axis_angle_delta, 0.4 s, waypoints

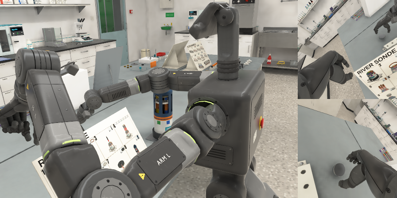R 633 118 78, -1 -1 -100, 79 62 -1, 76, tips 15 1 124, 21 92 126, 4 93 126, -13 92 122, -27 90 109. L 383 441 331, 0 0 -100, -100 0 0, 9, tips 15 -30 124, 15 -65 125, 6 -43 74, -10 -40 66, -22 -39 60. Base. Camera -161 747 626, 50 -80 -34, -85 -52 -3

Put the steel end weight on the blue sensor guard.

right position: 0.5 0.5 -2.7; rotation: 0.10 -0.12 0.99 1.6; thumb: 0.0 0.0 0.0; index: 0.0 0.0 0.0; middle: 0.0 0.0 0.0; ring: 0.0 0.0 0.0; little: -0.1 0.4 -0.2
left position: 0.0 0.0 0.0; rotation: -0.24 -0.96 -0.10 0.1; thumb: 0.0 0.0 0.0; index: 0.0 0.0 0.0; middle: 0.0 -0.1 0.0; ring: 0.0 0.0 0.0; little: 0.0 0.0 0.0
base: 0.0 0.0 0.0
